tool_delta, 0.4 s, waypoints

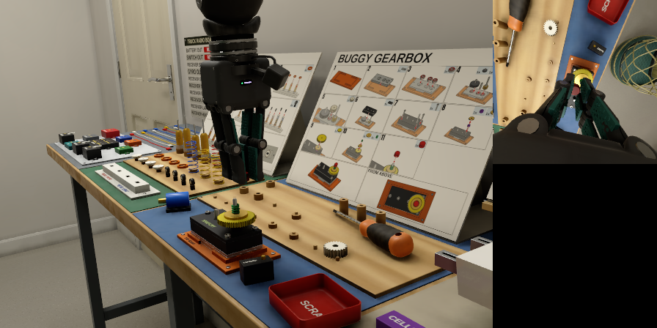R -17 167 672, 0 100 1, -87 1 -50, 14. Camera 291, -1 24 97, 100 6 0

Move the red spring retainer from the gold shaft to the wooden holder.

R493384540500500500496
